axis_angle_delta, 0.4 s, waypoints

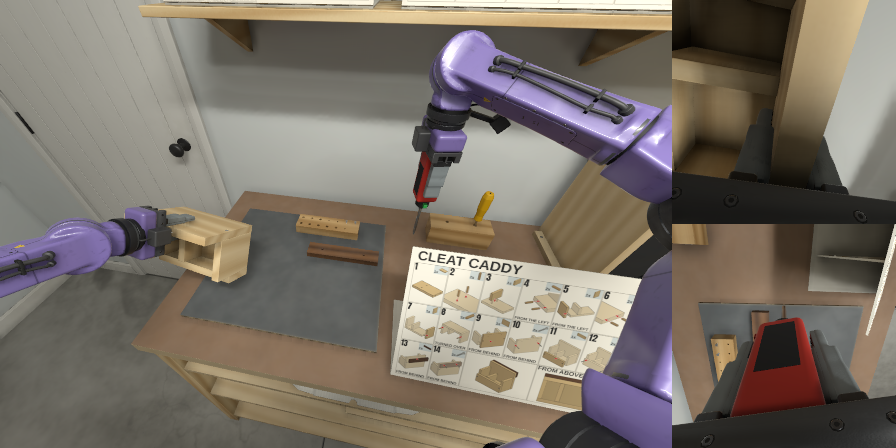R 521 -323 344, 0 0 -100, -97 24 0, 46. L 663 194 230, 69 -50 -53, 43 -31 85, 22. Base. Head -15 43. Camera 133 -22 656, 70 -20 -68, -27 -96 0

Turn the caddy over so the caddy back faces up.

right position: -0.2 0.0 0.2; rotation: -0.14 -0.99 -0.02 0.2; gripper: 3.6
left position: -11.9 -2.4 4.9; rotation: -0.62 -0.77 -0.16 31.1; gripper: 0.0
base: 0.0 0.0 0.0
